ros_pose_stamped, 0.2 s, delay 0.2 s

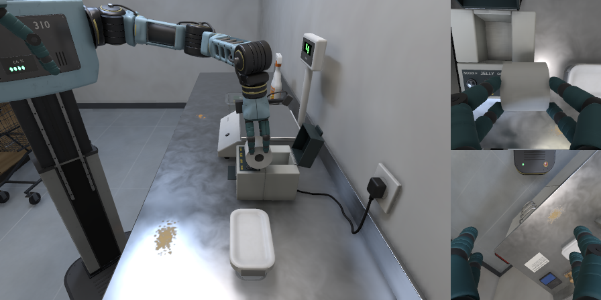R 443 -93 1348, 0 0 -100, 0 100 0, 112, tips 19 -66 131, 19 66 131, -19 66 131, -19 -66 131. L 585 354 1103, 7 7 -99, 72 -70 0, 53, tips 19 33 131, 19 -35 131, -19 -35 131, -19 34 131. Camera 953 -109 1440, -62 58 -52, 69 72 -1
right_pose: {position: {x: 0.4428, y: -0.0930, z: 1.3484}, orientation: {x: 0.000, y: -1.000, z: 0.001, w: 0.001}}
right_gripper: {position: 0.1117}
right_thumb: {thumb_x: 0.0186, thumb_y: -0.0659, thumb_z: 0.1312}
right_index: {index_x: 0.0186, index_y: 0.0657, index_z: 0.1312}
right_middle: {middle_x: -0.0186, middle_y: 0.0657, middle_z: 0.1312}
right_ring: {ring_x: -0.0186, ring_y: -0.0657, ring_z: 0.1312}
left_pose: {position: {x: 0.5854, y: 0.3545, z: 1.1031}, orientation: {x: -0.920, y: -0.390, z: -0.047, w: 0.018}}
left_gripper: {position: 0.0526}
left_thumb: {thumb_x: 0.0186, thumb_y: 0.0334, thumb_z: 0.1307}
left_index: {index_x: 0.0186, index_y: -0.0355, index_z: 0.1311}
left_middle: {middle_x: -0.0186, middle_y: -0.0351, middle_z: 0.1310}
left_ring: {ring_x: -0.0186, ring_y: 0.0339, ring_z: 0.1309}

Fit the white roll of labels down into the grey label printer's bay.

right_pose: {position: {x: 0.4425, y: -0.0927, z: 1.3485}, orientation: {x: 0.000, y: -1.000, z: 0.000, w: 0.000}}
left_pose: {position: {x: 0.5914, y: 0.4387, z: 1.0968}, orientation: {x: -0.924, y: -0.380, z: -0.047, w: 0.017}}
left_gripper: {position: 0.0377}
left_thumb: {thumb_x: 0.0186, thumb_y: 0.0228, thumb_z: 0.1294}
left_index: {index_x: 0.0186, index_y: -0.0188, index_z: 0.1281}
left_middle: {middle_x: -0.0186, middle_y: -0.0191, middle_z: 0.1280}
left_ring: {ring_x: -0.0186, ring_y: 0.0179, ring_z: 0.1279}
